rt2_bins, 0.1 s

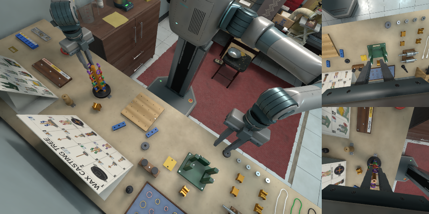R 625 -263 1058, -3 4 -100, -100 0 3, 21. L 606 455 1120, 26 0 -97, 0 100 0, 35. Base. Camera 906 287 1696, -44 -18 -88, -58 81 12

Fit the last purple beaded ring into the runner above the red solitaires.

0 128 128 128 128 128 128 183 128 128 128 128 128 128 186 128 128 128
